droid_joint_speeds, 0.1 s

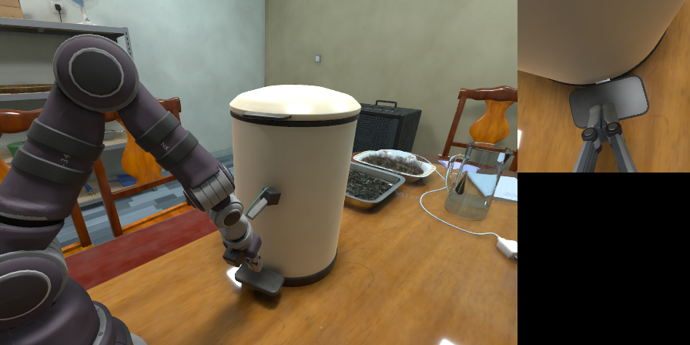R joints -3 27 -20 129 -24 3 -29, 280 2 86, 42 18 -89, 39 -92 0, 0. Camera 60 -269 422, 59 70 -40, 76 -65 0

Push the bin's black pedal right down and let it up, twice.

[0.02, 0.37, 0.06, -0.02, -0.04, -0.34, -0.04, 1.00]
